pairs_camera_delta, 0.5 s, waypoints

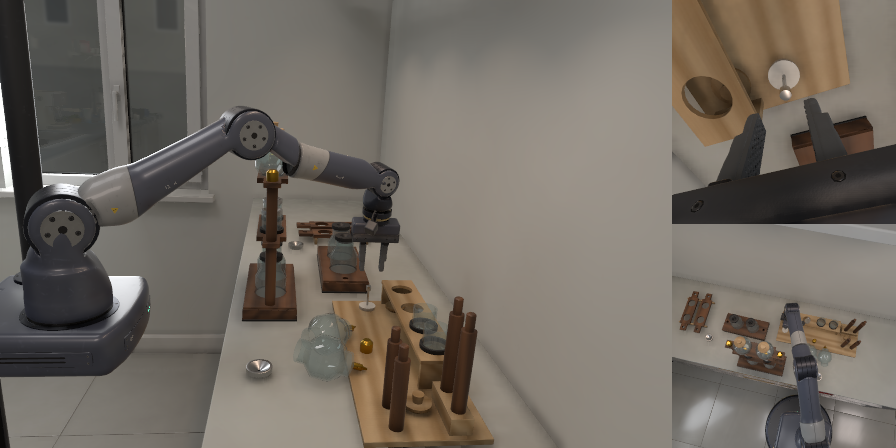R 88 103 1269, -6 92 39, -100 -3 -9, 37. Base. Camera 1399, 5 -96 -28

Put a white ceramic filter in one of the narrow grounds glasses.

position x=-5 y=+46 z=+20 rotation rx=-0.1 ry=+0.5 rz=+0.2 | base forward=+0 left=+0 turn_left=+0.0
